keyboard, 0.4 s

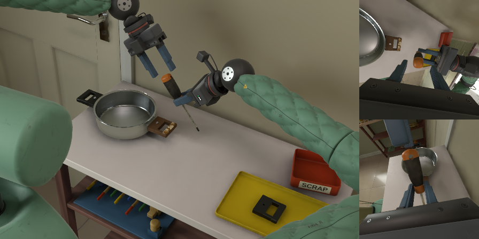R 37 796 1092, -67 65 36, 47 0 88, 25. L -19 717 1121, 53 80 -29, 70 -60 -38, 60. Base. Camera 972, 3 62 78, 100 -4 0

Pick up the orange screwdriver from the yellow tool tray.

R> x25 L> d30 f45 s14
